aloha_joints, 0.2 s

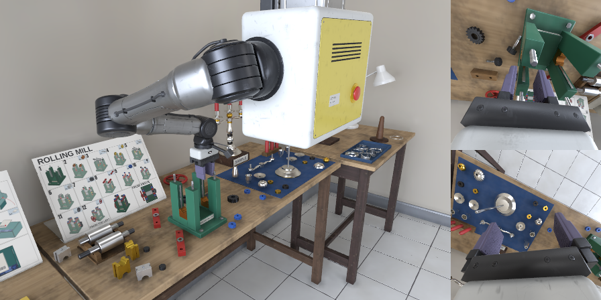R joints -42 121 12 125 96 -71 11, 327 -422 320, -31 -21 -93, -57 82 0, 94. L joints 72 14 -106 104 67 -76 96, 391 -16 176, 1 0 -100, -1 100 0, 33. Torso joints 487. Base. Camera -376 710 625, 64 -70 -32, -74 -67 -2
[1.253, 0.250, -1.847, 1.818, 1.164, -1.320, 1.678, 0.35, -0.734, 2.107, 0.205, 2.181, 1.684, -1.240, 0.200, 1.00, 0.487, 0.000, 0.000, 0.000]

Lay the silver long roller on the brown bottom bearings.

[1.290, 0.282, -1.798, 1.875, 1.215, -1.376, 1.759, 0.35, -0.735, 2.108, 0.206, 2.181, 1.684, -1.239, 0.201, 1.00, 0.487, 0.000, 0.000, 0.000]
